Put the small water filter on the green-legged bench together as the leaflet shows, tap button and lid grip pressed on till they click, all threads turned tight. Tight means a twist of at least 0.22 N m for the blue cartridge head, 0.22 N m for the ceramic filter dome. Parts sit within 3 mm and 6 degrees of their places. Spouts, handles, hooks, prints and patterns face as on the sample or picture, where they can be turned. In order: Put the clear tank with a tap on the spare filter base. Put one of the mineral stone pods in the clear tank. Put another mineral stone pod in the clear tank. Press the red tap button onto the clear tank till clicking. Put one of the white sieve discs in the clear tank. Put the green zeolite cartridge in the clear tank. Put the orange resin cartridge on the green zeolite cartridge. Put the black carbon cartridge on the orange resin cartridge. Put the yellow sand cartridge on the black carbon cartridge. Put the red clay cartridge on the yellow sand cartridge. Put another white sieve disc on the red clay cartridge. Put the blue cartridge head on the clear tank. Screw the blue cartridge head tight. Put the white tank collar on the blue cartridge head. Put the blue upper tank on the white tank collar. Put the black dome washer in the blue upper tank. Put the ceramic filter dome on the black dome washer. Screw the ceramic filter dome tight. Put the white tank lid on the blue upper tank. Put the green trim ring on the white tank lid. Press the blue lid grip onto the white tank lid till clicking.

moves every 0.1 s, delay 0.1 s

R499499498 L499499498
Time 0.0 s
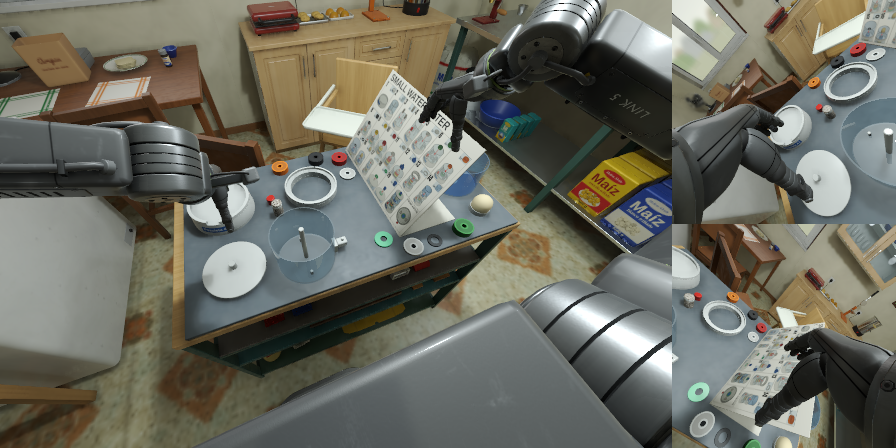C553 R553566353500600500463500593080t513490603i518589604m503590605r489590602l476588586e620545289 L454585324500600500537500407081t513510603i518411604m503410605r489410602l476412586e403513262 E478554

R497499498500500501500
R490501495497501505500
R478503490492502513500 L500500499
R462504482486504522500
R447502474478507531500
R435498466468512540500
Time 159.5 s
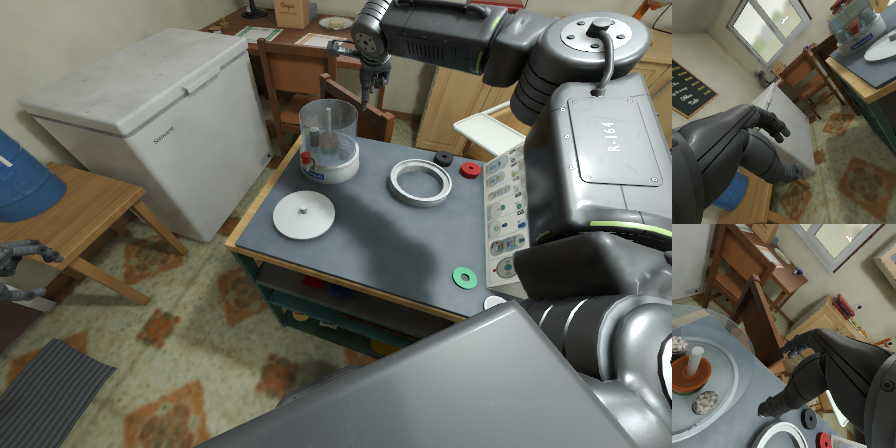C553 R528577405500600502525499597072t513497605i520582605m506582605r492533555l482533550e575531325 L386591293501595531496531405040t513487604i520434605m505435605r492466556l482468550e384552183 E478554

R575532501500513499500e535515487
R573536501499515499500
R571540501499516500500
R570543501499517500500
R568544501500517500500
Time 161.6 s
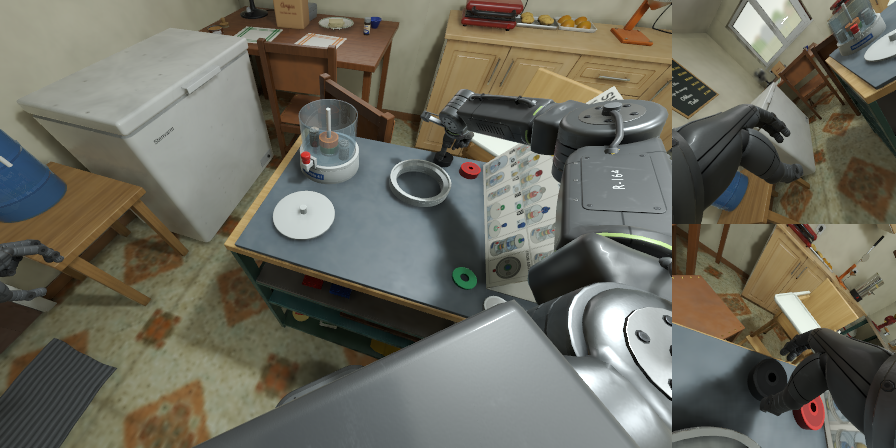C553 R590620406500600500566500575061t513502605i520576605m505576605r492533555l482533550e594549319 L386591293501595531496531405040t513487604i520434605m505435605r492466556l482468550e384552183 E478554

R500512498t500504500i500495500m500495500
Rt500504500i500495500m500495500
Rt500504500i500495500m500495500
R500499499t500504500i500495500m500495500
Ri500498500m500498500
Rt501515499i499494500m500494499r500501498l500500498
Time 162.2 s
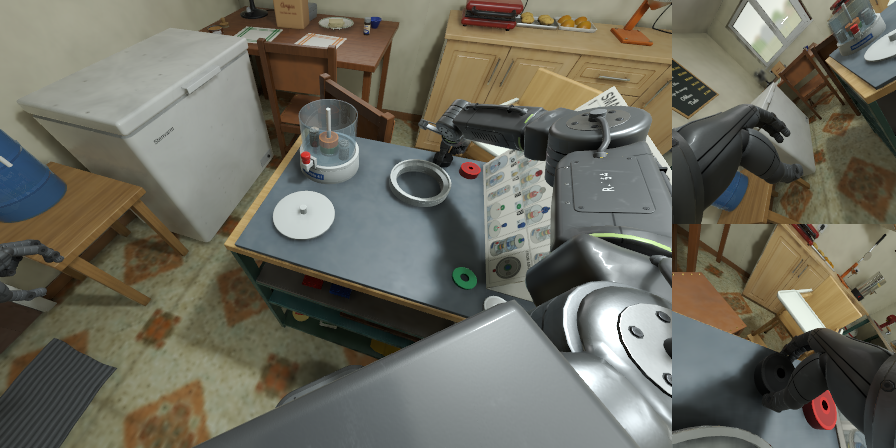C553 R590624406500600500566500575049t513506605i520568605m505568605r492533555l482533550e592552319 L386591293501595531496531405040t513487604i520434605m505435605r492466556l482468550e384552183 E478554

Rt501526496i499490498m500490497r500500497
Rt502528495i499487498m500487497l501500498
Rt502528494i499485497m500485496r500500498l501501498
Rt502528494r500500498
Ri498485498r500500498l500500498
Rr500500498l500500498
hold
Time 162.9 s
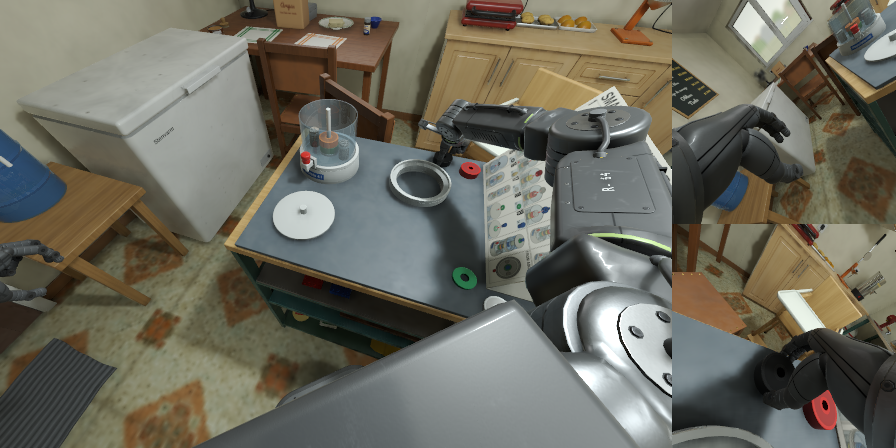C553 R590624406500600500566500575046t513509605i520568605m506568605r492534551l482534546e592552319 L386591293501595531496531405040t513487604i520434605m505435605r492466556l482468550e384552183 E478554

Rr500500498l500500498
hold
hold
R499499499r500501499l500501499
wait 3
R496487499499499501500r500501499
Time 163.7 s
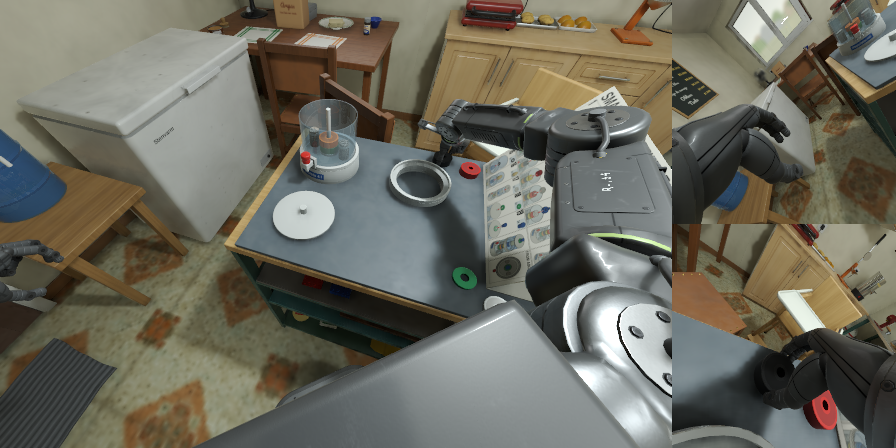C553 R589624406500600500566500575046t513509605i520568605m506568605r492534548l482535543e592552319 L386591293501595531496531405040t513487604i520434605m505435605r492466556l482468550e384552183 E478554

R490474499499498501500
R477460498500495500500e504480498 Le499500500
R464451498500492500500
R454445498500489500500
R450442498500488500500
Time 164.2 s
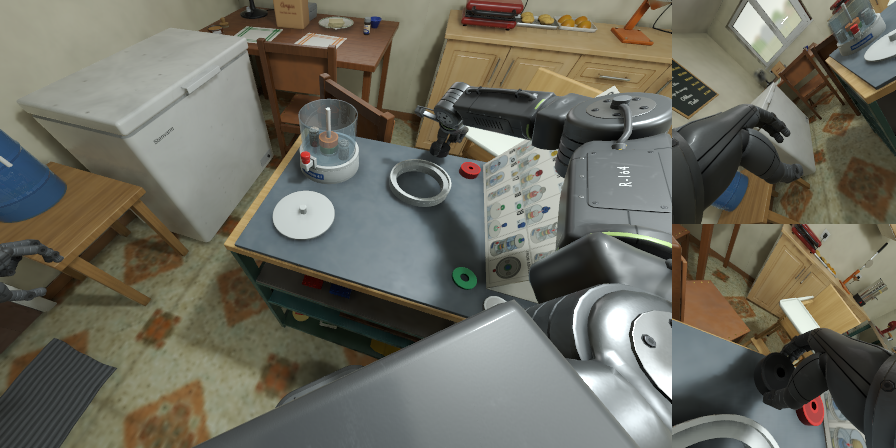C553 R582612406500600500562500579046t513509605i520568605m506568605r492535547l482535543e594546319 L386591293501595531496531405040t513487604i520434605m505435605r492466556l482468550e384552183 E478554

R448441498500488500500
R447442498500488500500e484476507
R445444497500487500500e481475507
R441447497500487500500
R438452497499487500500
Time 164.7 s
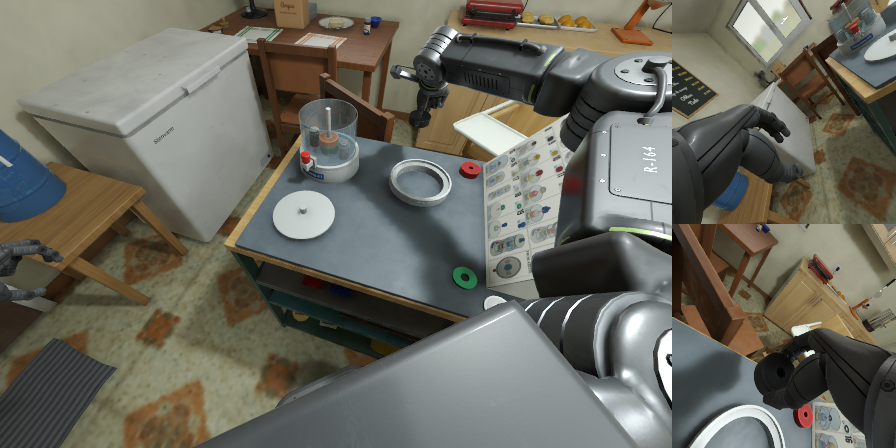C553 R559587406500600500546500589046t513509605i520568605m506568605r492535547l482535543e589536320 L386591293501595531496531405040t513487604i520434605m505435605r492466556l482468550e384552183 E478554

R435457497499487501500e464477511
R431464497500487501500e458476511
R428471497500488501500e453479510
R426479497500488500500
R425488497500488500500
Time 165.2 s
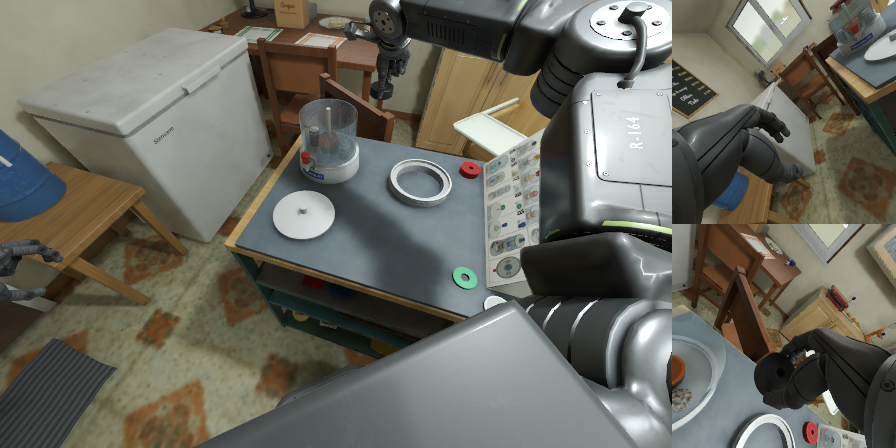C553 R530569405500600499528501596046t513509605i520568605m506568605r492535547l482535543e574526324 L386591293501595531496531405040t513487604i520434605m505435605r492466556l482468550e384552183 E478554

R431502497500487500500
R442515497500487501500
R462523498501490501500
R481525498501493501500e490510503
R494518499
